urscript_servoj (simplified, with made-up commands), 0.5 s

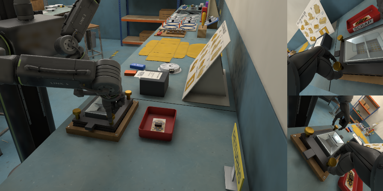R joints 102 30 -109 68 142 -81 -91, 540 -120 77, 0 1 -100, -51 86 1, 21, tips 12 16 104, 12 63 105, 5 36 62, -8 34 55, -18 33 50. L joints 136 -2 -122 121 102 -76 153, 382 17 76, 0 -1 -100, -69 -73 0, 21, tips 12 -16 104, 13 -62 105, 6 -37 62, -8 -34 55, -18 -33 50. Torso joints 560. Base. Camera 929 -600 473, -43 77 -47, 87 49 -1
right: servoj([1.7728, 0.5308, -1.8939, 1.1916, 2.4733, -1.4103, -1.5906])
right: rq_move(189)
right: set_thumb([0.012, 0.016, 0.104])
right: set_index([0.012, 0.063, 0.105])
right: set_middle([0.005, 0.036, 0.062])
right: set_ring([-0.008, 0.034, 0.055])
right: set_little([-0.018, 0.033, 0.050])
left: servoj([2.3662, -0.0335, -2.1325, 2.1144, 1.7798, -1.3323, 2.6694])
left: rq_move(189)
left: set_thumb([0.012, -0.016, 0.104])
left: set_index([0.013, -0.062, 0.105])
left: set_middle([0.006, -0.037, 0.062])
left: set_ring([-0.008, -0.034, 0.055])
left: set_little([-0.018, -0.033, 0.050])
set_torso([0.560])
set_base([0.000, 0.000, 0.0000])

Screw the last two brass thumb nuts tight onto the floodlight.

right: servoj([1.7768, 0.5420, -1.9017, 1.2068, 2.4738, -1.3862, -1.5664])
right: rq_move(211)
right: set_thumb([0.012, 0.020, 0.105])
right: set_index([0.012, 0.057, 0.105])
right: set_middle([0.005, 0.037, 0.062])
right: set_ring([-0.008, 0.034, 0.054])
left: servoj([2.3654, -0.0276, -2.1345, 2.1247, 1.7586, -1.3231, 2.6512])
left: rq_move(211)
left: set_thumb([0.012, -0.021, 0.104])
left: set_index([0.013, -0.058, 0.105])
left: set_little([-0.017, -0.032, 0.050])
